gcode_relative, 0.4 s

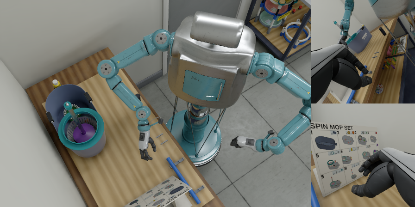R 478 -154 212, 21 48 -85, 98 -15 16, 36, tips 15 22 125, 21 72 125, 4 72 125. L 300 241 208, 1 -33 -94, -7 94 -34, 2, tips 15 -34 124, 16 -59 125, 6 -44 74. Base. Camera 956 50 1775, -43 -16 -89, -31 95 -2

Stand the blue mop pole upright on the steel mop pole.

T1 G91 G1 X-24.7 Y52.2 Z-84.3 A5.5 B-2.3 C-18.3 S35.7
T2 G91 G1 X0.0 Y0.0 Z0.0 A0.0 B0.0 C0.0 S2.3
